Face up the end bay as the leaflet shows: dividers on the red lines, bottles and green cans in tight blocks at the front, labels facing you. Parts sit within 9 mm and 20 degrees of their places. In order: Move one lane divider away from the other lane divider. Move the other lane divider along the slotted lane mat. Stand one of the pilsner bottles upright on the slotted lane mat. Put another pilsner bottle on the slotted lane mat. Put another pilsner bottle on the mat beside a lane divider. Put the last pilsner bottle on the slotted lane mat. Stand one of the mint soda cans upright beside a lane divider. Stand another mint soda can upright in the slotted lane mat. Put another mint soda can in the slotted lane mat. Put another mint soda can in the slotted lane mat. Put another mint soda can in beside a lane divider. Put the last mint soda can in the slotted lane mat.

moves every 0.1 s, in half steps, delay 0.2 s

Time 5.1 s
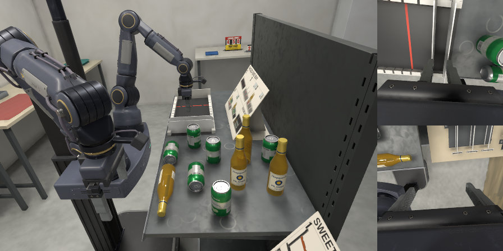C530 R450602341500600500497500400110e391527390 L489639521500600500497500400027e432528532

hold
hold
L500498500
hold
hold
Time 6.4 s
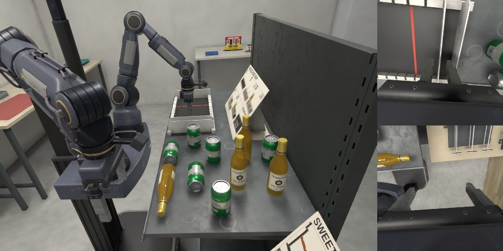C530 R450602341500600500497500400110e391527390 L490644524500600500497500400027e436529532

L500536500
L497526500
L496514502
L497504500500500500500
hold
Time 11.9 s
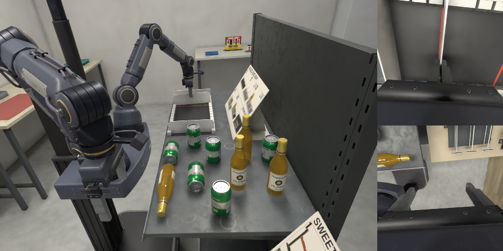C530 R450602341500600500497500400110e391527390 L491652598504600500497500400002e447544553

L499512499500500503500
L499508499
L499504499
hold
hold
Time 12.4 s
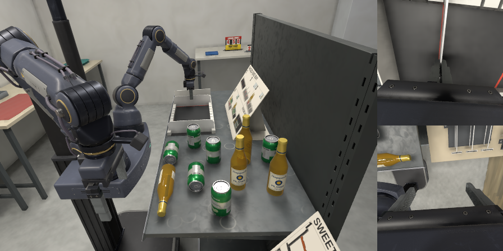C530 R450602341500600500497500400110e391527390 L492655598500600500498500400002e451546554

hold
L497502500500500500516
hold
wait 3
L500498500
hold
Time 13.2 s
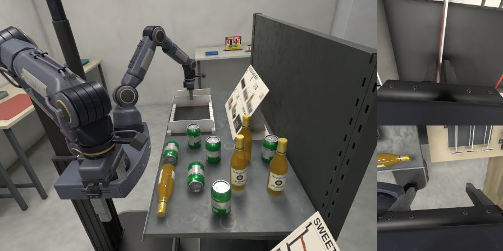C530 R450602341500600500497500400110e391527390 L492656598500600500498500400018e451546554

hold
hold
L499476499
L499452499e488480484
L497442494
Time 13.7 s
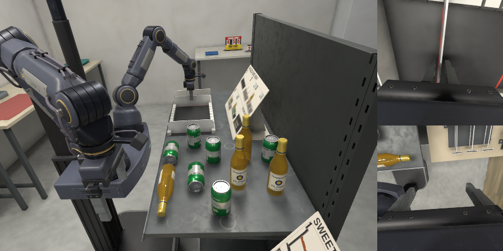C530 R450602341500600500497500400110e391527390 L492656598500600500498500400018e451546554

L496446486500500500508
L495456461
L497472432
L495484404
L496494386
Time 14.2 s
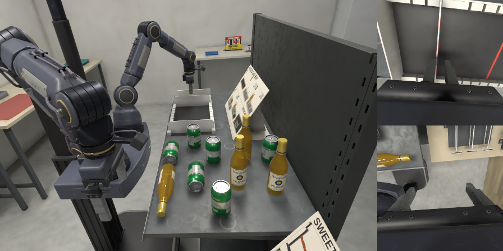C530 R450602341500600500497500400110e391527390 L492643594500600500498500400018e446540549

L496498380
L494500379
L494502376
L496502377
L494502379
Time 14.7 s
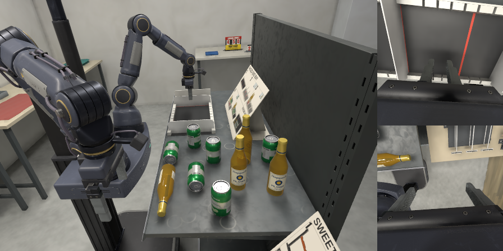C530 R450602341500600500497500400110e391527390 L491641564500600501498501400026e437532540

L496502380
L496502380
L495502390
L494502408
L497502432
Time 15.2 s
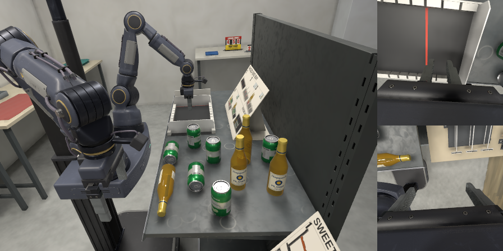C530 R450602341500600500497500400110e391527390 L490642531500600501498501400026e434529533

L498500460
L498500479
L498500485
L498500487
L498498493
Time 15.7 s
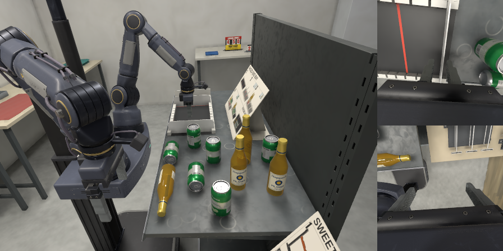C530 R450602341500600500497500400110e391527390 L490642515500600501498501400026e436528529

hold
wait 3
L499500501
L500500503
hold
hold
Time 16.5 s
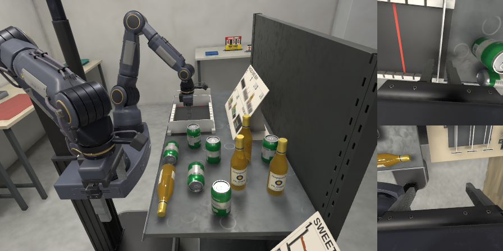C530 R450602341500600500497500400110e391527390 L490642513500600500498500400026e437528528

hold
L496516502
L496534502
L499544501
L500546500
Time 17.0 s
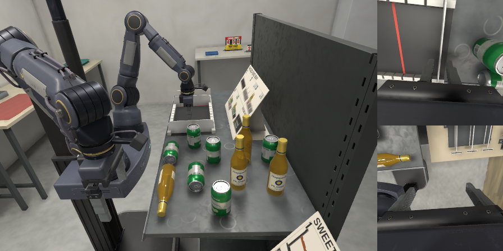C530 R450602341500600500497500400110e391527390 L490645513500600500498500400026e438528528

L497538500
L497526500
L499512501
L499504501
hold
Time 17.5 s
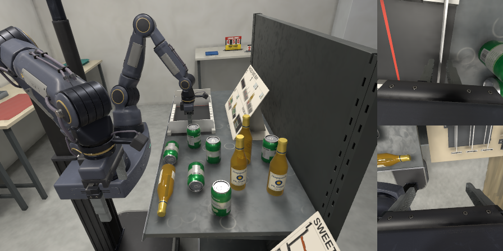C530 R450602341500600500497500400110e391527390 L490655513500600500498500400026e447531525

L497500500500500500474
hold
hold
L499498501
hold
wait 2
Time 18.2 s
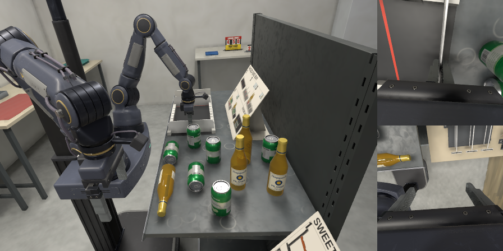C530 R450602341500600500497500400110e391527390 L490655513500600500498500400003e448532525

hold
L497476500
L497454503
L499444510
L500448521
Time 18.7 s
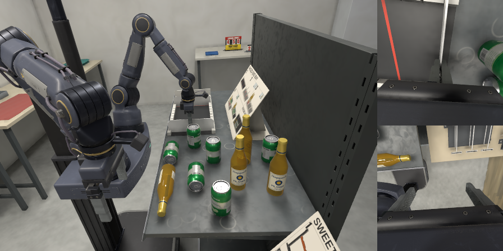C530 R450602341500600500497500400110e391527390 L490652513500600500498500400002e446531526

L499466545500500497500
L501482571
L502492596500500497500
L504494612500500494500
L502498599500500494500
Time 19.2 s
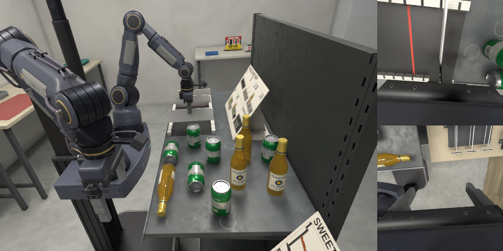C530 R450602341500600500497500400110e391527390 L490643525502600500498500400002e435528532

L502502578501500496500
L501514547
L500522521
L498516509
L497506503
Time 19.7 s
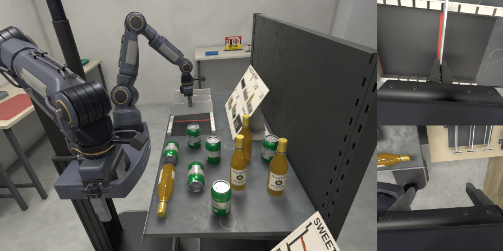C530 R450602341500600500497500400110e391527390 L491644546505600500498500400002e433530537

hold
hold
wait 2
L499508499
L499518499
L497520500
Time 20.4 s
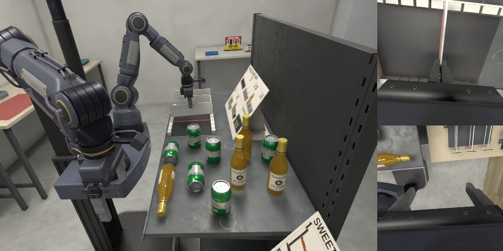C530 R450602341500600500497500400110e391527390 L491646546505600500498500400002e435530537

L496516502
L492510500
L487504499
L492504500
L494510500500500506500
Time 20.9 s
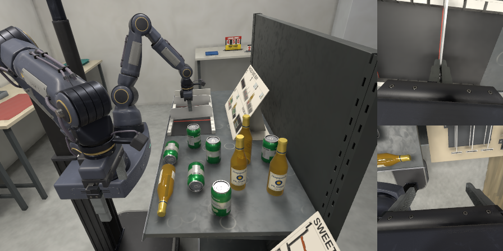C530 R450602341500600500497500400110e391527390 L490651546505600500497500400002e439531537

L497514500499500510500
L497514500500500508500
L499512501500500506500
L499510501
L499508501
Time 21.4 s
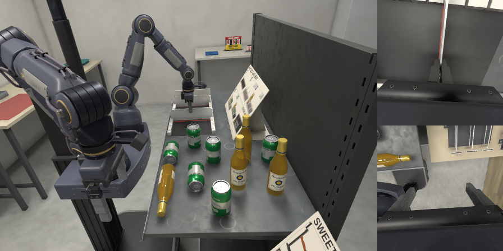C530 R450602341500600500497500400110e391527390 L490654546501600500497500400002e442533537

L500506500
hold
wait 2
L499502501500500500516
hold
hold
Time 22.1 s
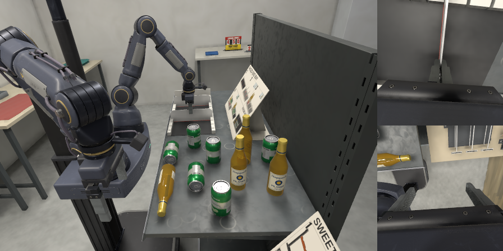C530 R450602341500600500497500400110e391527390 L491655546500600500498500400002e445534537

hold
hold
hold
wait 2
L499476499
L499454499
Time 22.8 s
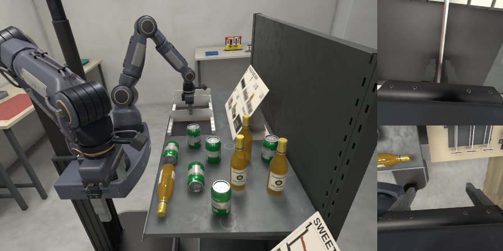C530 R450602341500600500497500400110e391527390 L491656546500600500498500400018e445534537

L497450497503504500500
L495458493506510500500
L492466471508518500500
L487470443511526499540
L483470414516534501540
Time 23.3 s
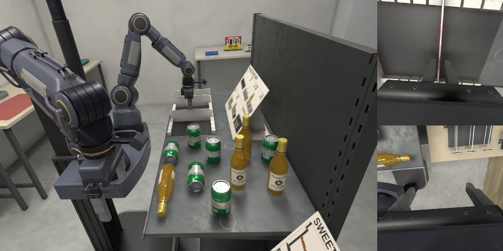C530 R450602341500600500497500400110e391527390 L490646545500600502494502400018e437531536

L478472396519538503540
L476476386519540506540
L475480382519542506540
L476486386519540506537e520494445
L476488386519540509500
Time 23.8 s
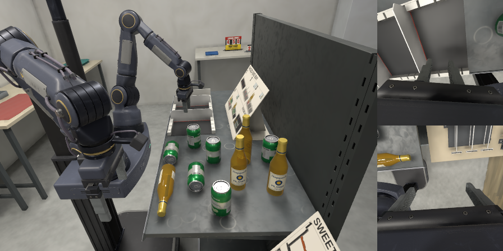C530 R450602341500600500497500400110e391527390 L486638522501599517463516408041e431527531

L476490381522542512500
L478494385520542513500
L476500386519542515500
L476504386521540516500
L476506386521540516500
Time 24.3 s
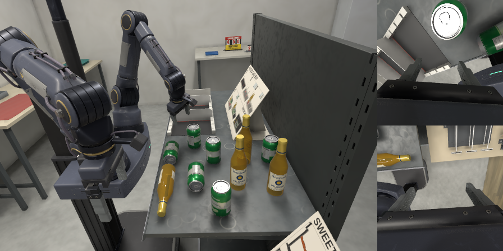C530 R450602341500600500497500400110e391527390 L480635490503594535429527435078e439527512

L476510386519538517500
L476514384519536520500
L476516384518532519500
L476516386515528516500
R497498503 L475518385515526516500
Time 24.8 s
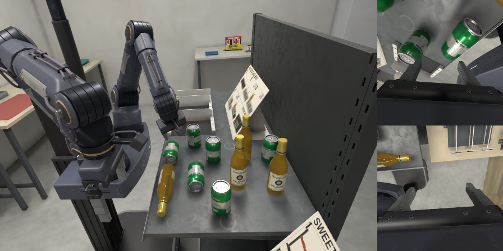C530 R450602341500600500497500400110e391527390 L474638458504585552407523470078e449536482

L476520384513522515500
L478520388512518514500
L480516398509516511500
L483512417508512510500
L487508443505508507500
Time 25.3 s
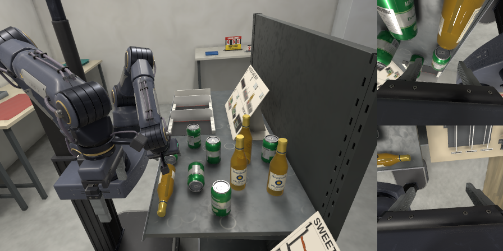C530 R450602341500600500497500400110e391527390 L468643426505578563401510494078e450556454

L493506464502506504500
L496502486
L499500499
hold
hold
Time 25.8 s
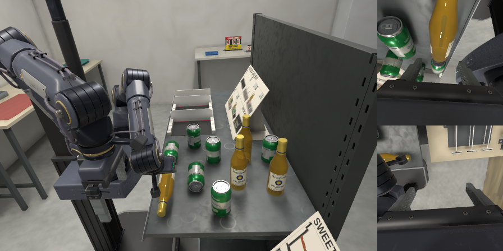C530 R450602341500600500497500400110e391527390 L465645412505575566400505502078e447569443

L500518503
L502538504
L502552504
L500560503
L500556503
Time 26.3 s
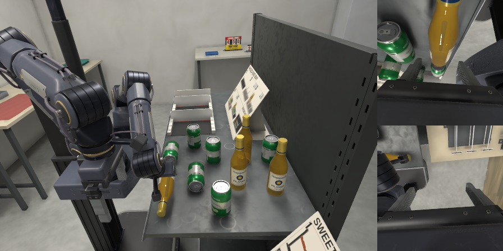C530 R450602341500600500497500400110e391527390 L466650412505575566400505502078e447570442

L500546503500502500460
L497530503500502500460
L499516501499500499460
hold
L499500501500500500460
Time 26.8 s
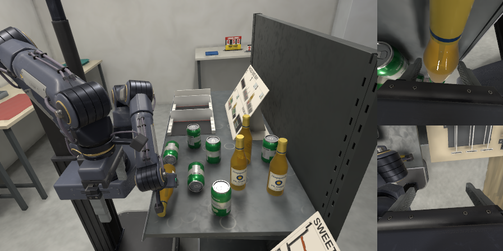C530 R450602341500600500497500400110e391527390 L466663412505575566400505503074e448578439

L497498503500500500490
L497498503500500500490
L497498503500500500490
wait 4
L499474501499500501500
L499448504496500502500
L497420516490500502500
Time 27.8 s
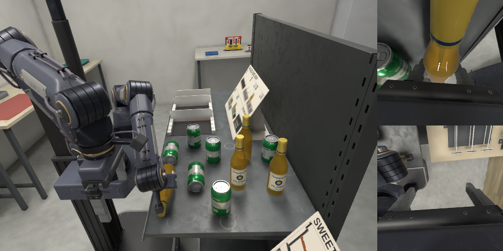C530 R450602341500600500497500400110e391527390 L466663412505575565400505503059e448578439

L493404531485502502500
L491402554478502504500
L488414578475502507500
L489436598473502508500
L488454605471502508500
